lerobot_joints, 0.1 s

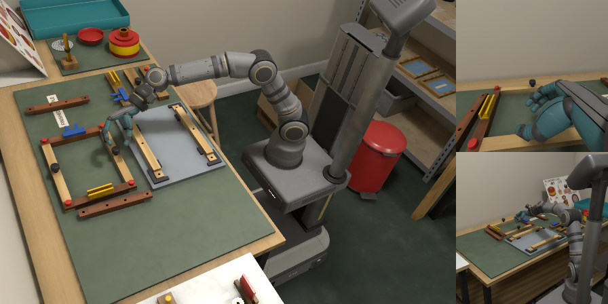R joints 32 29 13 76 46 39 -7, 645 -92 99, 31 65 -69, 90 -44 -1, 32, tips 12 17 105, 20 61 105, 5 61 106. Torso joints 328. Base. Camera 906 766 985, -43 -56 -71, -86 50 13
{"j1.pos": 31.9, "j2.pos": 28.6, "j3.pos": 13.4, "j4.pos": 76.1, "j5.pos": 46.0, "j6.pos": 38.5, "j7.pos": -7.2, "grip.pos": 39, "thumb_x.pos": 12.5, "thumb_y.pos": 17.0, "thumb_z.pos": 104.6, "index_x.pos": 20.2, "index_y.pos": 61.2, "index_z.pos": 104.9, "middle_x.pos": 5.1, "middle_y.pos": 61.4, "middle_z.pos": 105.5, "t1.pos": 327.8, "forward.pos": 0.0, "left.pos": 0.0, "turn_left.pos": 0.0}

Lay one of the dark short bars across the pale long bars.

{"j1.pos": 16.0, "j2.pos": 26.1, "j3.pos": 2.6, "j4.pos": 77.7, "j5.pos": 34.0, "j6.pos": 25.7, "j7.pos": 17.7, "grip.pos": 39, "thumb_x.pos": 12.6, "thumb_y.pos": 17.0, "thumb_z.pos": 104.7, "index_x.pos": 20.2, "index_y.pos": 61.3, "index_z.pos": 104.9, "middle_x.pos": 5.1, "middle_y.pos": 61.6, "middle_z.pos": 105.6, "t1.pos": 327.8, "forward.pos": -0.1, "left.pos": -0.1, "turn_left.pos": 0.0}
